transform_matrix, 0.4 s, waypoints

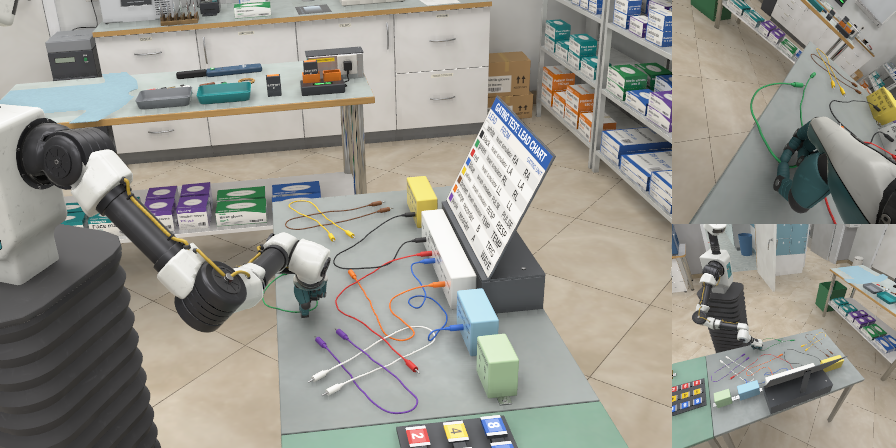R 369 -410 3, -2 4 -100, 89 46 0, 0, tips 18 38 106, 19 51 108, 6 45 62, -10 43 56, -22 42 51. Base. Camera -974 -1110 969, 82 37 -44, 38 -92 -6
matrix: -0.463 0.886 -0.019 0.369 0.886 0.463 0.037 -0.410 0.042 0.001 -0.999 0.003; gripper: 0.000; thumb: 0.018 0.038 0.106; index: 0.019 0.051 0.108; middle: 0.006 0.045 0.062; ring: -0.010 0.043 0.056; little: -0.022 0.042 0.051
base: 0.000 0.000 0.000

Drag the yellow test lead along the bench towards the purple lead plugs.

matrix: -0.462 0.887 -0.019 0.369 0.886 0.463 0.035 -0.410 0.040 0.000 -0.999 0.002; thumb: 0.018 0.046 0.103; index: 0.021 0.044 0.103; ring: -0.010 0.042 0.056
